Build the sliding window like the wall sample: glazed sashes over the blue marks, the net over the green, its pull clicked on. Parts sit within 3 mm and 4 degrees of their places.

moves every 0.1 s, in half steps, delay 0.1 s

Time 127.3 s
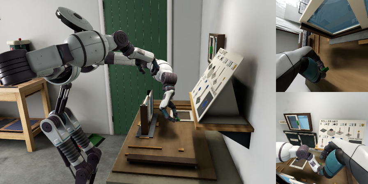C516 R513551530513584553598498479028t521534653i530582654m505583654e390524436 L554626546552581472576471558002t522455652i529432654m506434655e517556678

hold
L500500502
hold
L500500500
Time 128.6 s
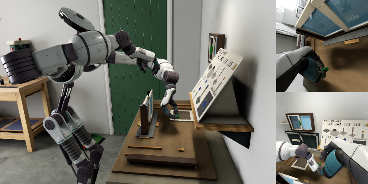C516 R516551543513584553598498479028t521534653i530582654m505583654e393524447 L557626560551581472577471556002t522455652i529431654m505434654e520556690

B502532500
B502530500
B501526499
B501521499
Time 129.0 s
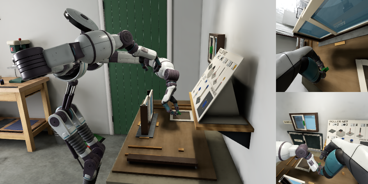C516 R519551555513584552598498479028t521534653i530582654m505583654e395524460 L560627571551581472578471556002t522455652i529431654m505434654e523556703

B501514500
B500506500
hold
hold
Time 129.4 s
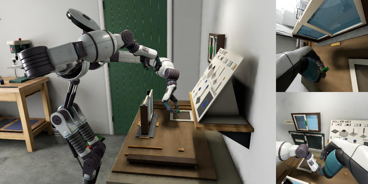C516 R519551558513584552598498479028t521534653i530582654m505583654e396524464 L560627575551581472578471556002t522455652i529431654m505434654e524556707

hold
hold
hold
L504502514502506500500
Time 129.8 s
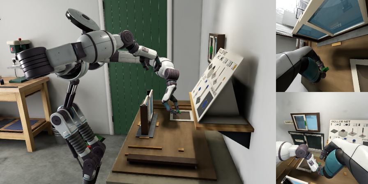C516 R519551558513584553598498479028t521534653i530582654m505583654e396524464 L560627574551581472578471556002t522455652i529431654m505434654e524556706

R500500502 L510506525504514501500
L514510538504522501500
R502498502 L518512552507528503500
L519516560509532507500e497506510
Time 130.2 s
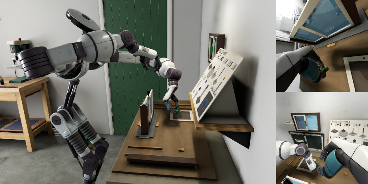C516 R519551558513584553598498479028t521534653i530582654m505583654e396524464 L563629582545583467585470542002t522455652i529431654m505434654e523558710

L517518560512534510500
L513522561514532512500
L508522559516530514500t501476491m501510495
L506522558517530518500e503500481
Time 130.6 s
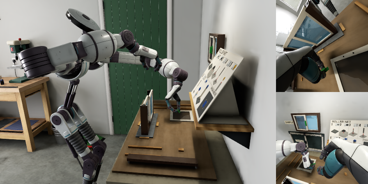C516 R519550558513584553598498479028t521534653i530582654m505583654e397523464 L565633595530589466595475518002t522455652i529431654m505434654e522560710

L504522558517530520500e505498475
L500522559517528520500e504502473
L498520557517526520500e504504471
L495518551517522520500e504504471
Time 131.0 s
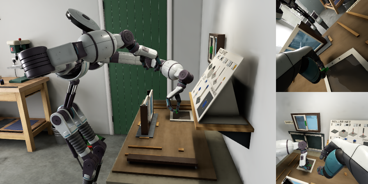C516 R519550558513584552598498479028t521534653i530582654m505583654e396523464 L564638608509595472599489494002t522455652i528432654m505434654e523561706

L492516544515518520500e504506471
L493514537514516516500
L494510531512514514500
L493508521510510511500
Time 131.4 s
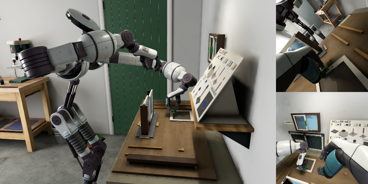C516 R519550558513584552598498479028t521534653i530582654m505583654e397523464 L562641617493598480598503482002t522455652i528432654m505434654e524562701

L496506515507506505500
L499504508
L499502504502502502500
hold
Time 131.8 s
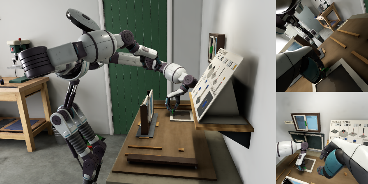C516 R519550558513584553598498479028t521534653i530582654m505583654e397523464 L561642620490598483598506479002t522455652i528432654m505434654e524563700

L500502500
hold
L500500500
hold
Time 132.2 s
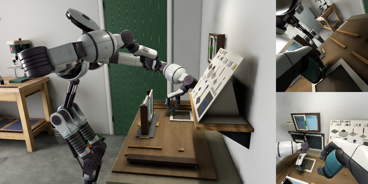C516 R519550558513584553598498479028t521534653i530582654m505583654e397523464 L561642620490598484597506479002t522455652i528432654m505434654e524563699

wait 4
L500500498
R500500498
hold
hold
Lt500477491i501515493
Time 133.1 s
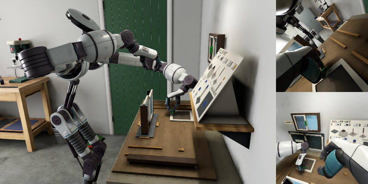C516 R519550558513584553598498479028t521534653i530582654m505583654e396524464 L561642620490598484597506479002t522455652i528432654m505434654e524563699

L500504502
L501508504500504502500
L501510504500506502500i499514494
L502510502502504500500
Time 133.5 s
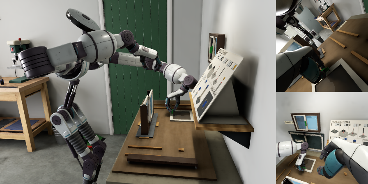C516 R519550558513584553598498479028t521534653i530582654m505583654e396524464 L561643620489598484597507477002t522455652i530432653m505434655e524564698

L502508502502504500500
hold
L500502502
L500502502
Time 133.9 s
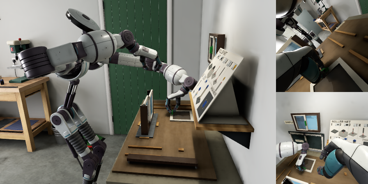C516 R519550558513584553598498479028t521534653i530582654m505583654e396524464 L561645620488598485596508475002t521455652i529432654m505434655e524564697

hold
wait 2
L500500500
L498502500498500500500
L498504500496500499500
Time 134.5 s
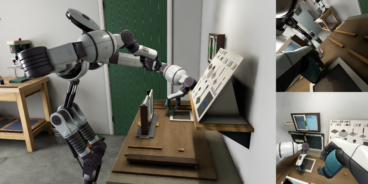C516 R519550558513584553598498479028t521534653i530582654m505583654e396524464 L561645620488598485596507475002t521455652i529432654m505434655e523565697

L496506499
L496506499500500500500
L495506497
L495504497
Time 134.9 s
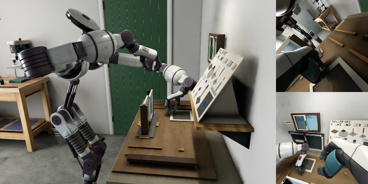C516 R519550558513584553598498479028t521534653i530582654m505583654e396524464 L560646620489598484596507474002t521455652i529432654m505434655e523566698

L495504497
L498504498e502496498
L498506498
L500504500
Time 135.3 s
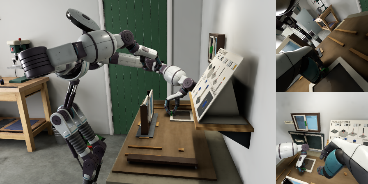C516 R519550558513584553598498479028t521534653i530582654m505583654e396524464 L560647620489598484596507474002t521455652i529432654m505434655e523565698

L500506500m502511493
L500504500
L500504500
L500500500
